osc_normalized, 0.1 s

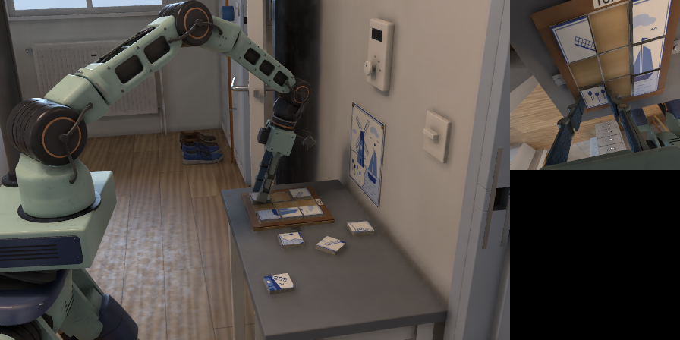R 437 371 37, -31 -3 -95, 11 -99 0, 51. Base. Camera 348 -938 631, 5 92 -38, 100 -6 -2

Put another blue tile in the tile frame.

[0.000, 0.001, -0.002, -0.004, -0.005, 0.000, 0.08, 0.000, 0.000, 0.000]
